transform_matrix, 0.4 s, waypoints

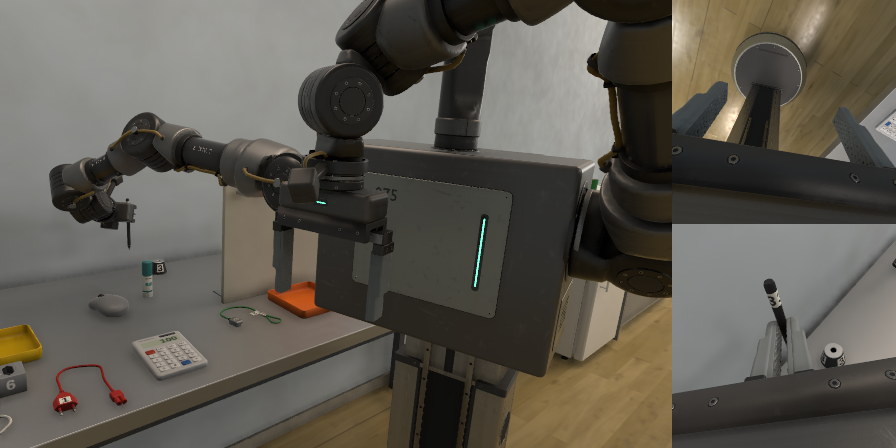R -69 -950 177, -80 -50 -34, -53 85 0, 8. L 314 -39 305, 0 0 -100, 0 -100 0, 110. Base. Camera 745 230 503, -83 -51 -23, -53 84 7
right matrix: -0.290 -0.528 -0.798 -0.069 -0.182 0.849 -0.496 -0.950 0.940 0.001 -0.342 0.177; gripper: 0.008
left matrix: 1.000 0.001 0.000 0.314 0.001 -1.000 0.000 -0.039 0.000 0.000 -1.000 0.305; gripper: 0.110
base: 0.000 0.000 0.000

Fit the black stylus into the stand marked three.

right matrix: -0.291 -0.528 -0.798 -0.084 -0.183 0.849 -0.496 -0.943 0.939 0.002 -0.344 0.176; gripper: 0.000
left matrix: 1.000 0.001 0.000 0.315 0.001 -1.000 0.000 -0.039 0.000 0.000 -1.000 0.304
base: 0.000 0.000 0.001
